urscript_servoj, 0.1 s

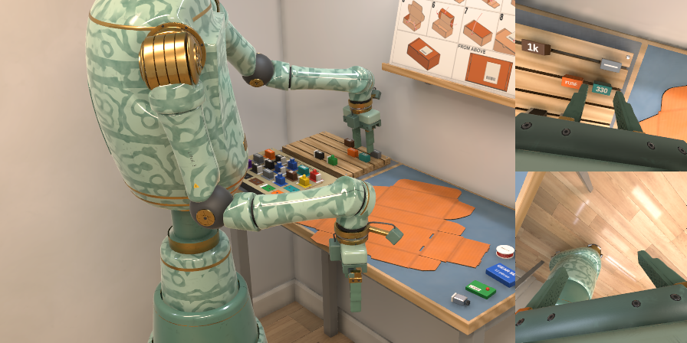R joints 6 -2 14 100 130 130 119, 361 -308 58, 0 0 -100, 0 -100 0, 110. L joints 27 34 -18 65 64 -95 67, 468 436 46, 7 5 -100, 61 -79 0, 41. Torso joints 478. Base. Camera 248 -1554 927, -5 90 -43, 100 2 -7
servoj([0.1046, -0.0291, 0.2378, 1.7492, 2.2729, 2.2741, 2.0715]) # right
rq_move(0) # right
servoj([0.4645, 0.5894, -0.3219, 1.1353, 1.1083, -1.6629, 1.1721]) # left
rq_move(160) # left
set_torso([0.478])
set_base([0.000, 0.000, 0.0000])

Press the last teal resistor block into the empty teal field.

servoj([0.4610, 0.5912, -0.3230, 1.1418, 1.1053, -1.6599, 1.1698]) # left
set_base([0.000, 0.000, 0.0002])
